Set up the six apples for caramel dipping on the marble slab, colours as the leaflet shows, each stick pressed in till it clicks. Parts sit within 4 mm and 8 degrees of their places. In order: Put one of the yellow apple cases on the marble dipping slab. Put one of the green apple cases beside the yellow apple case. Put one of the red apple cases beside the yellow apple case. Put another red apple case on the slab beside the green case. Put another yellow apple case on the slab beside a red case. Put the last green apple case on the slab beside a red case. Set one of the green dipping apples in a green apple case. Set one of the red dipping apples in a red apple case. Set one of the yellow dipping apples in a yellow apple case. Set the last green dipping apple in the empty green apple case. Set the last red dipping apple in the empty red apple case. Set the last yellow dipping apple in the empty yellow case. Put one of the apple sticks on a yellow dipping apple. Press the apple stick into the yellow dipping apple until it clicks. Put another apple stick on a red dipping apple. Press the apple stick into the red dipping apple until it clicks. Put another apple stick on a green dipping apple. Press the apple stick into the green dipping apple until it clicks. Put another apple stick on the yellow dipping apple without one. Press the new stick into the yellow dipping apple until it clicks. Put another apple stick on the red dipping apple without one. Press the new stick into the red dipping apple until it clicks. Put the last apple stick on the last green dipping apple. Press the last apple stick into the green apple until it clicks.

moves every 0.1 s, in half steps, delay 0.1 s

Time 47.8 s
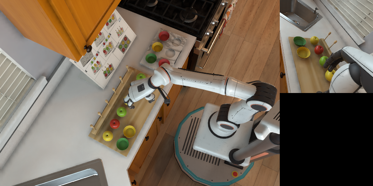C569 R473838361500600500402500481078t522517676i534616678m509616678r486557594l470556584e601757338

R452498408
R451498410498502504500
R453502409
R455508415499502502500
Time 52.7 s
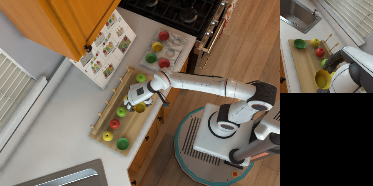C569 R474841365497600499402497482061t521525676i533607678m509607677r486560580l469560572e602757337

R554502599502498496500
R554502599502498496500
R552502598502498496500
R552502598502498496500
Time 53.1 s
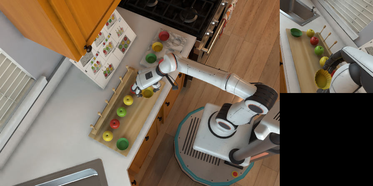C569 R484841383497600499402496481061t521525676i533607678m509607677r486560580l469560572e600757336

R552500598
R555502597502498496500
R554502599
R552502598501498498500
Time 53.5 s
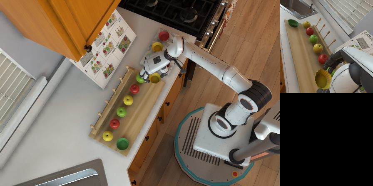C569 R495841405497600499402497479061t521525676i533607678m509607677r486560580l469560572e594757339

R552502598
R553502596502498496500
R554502599
R552500598
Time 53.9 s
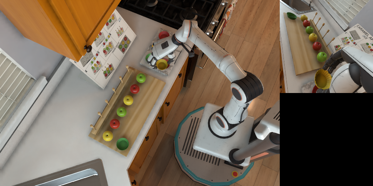C569 R507841428497600499403497477061t521525676i533607678m509607677r486560580l469560572e586757353

R553502596501498498500
R553502596
R553502596501498498500
R551502595
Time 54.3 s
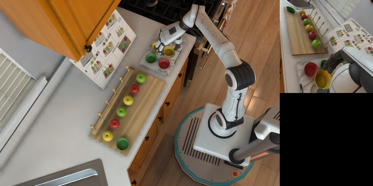C569 R518841450497600499403497476061t521525676i533607678m509607677r486560580l469560572e583761368

R551512591
R545522581501498498500
R531530553
R513532523
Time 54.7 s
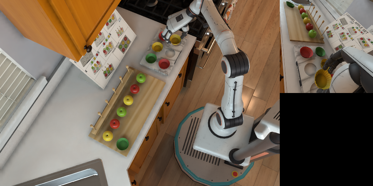C569 R528844469497600499403497474061t521525676i533607678m509607677r486560580l469560572e582767383

R504520505
hold
hold
R499498497501500498500
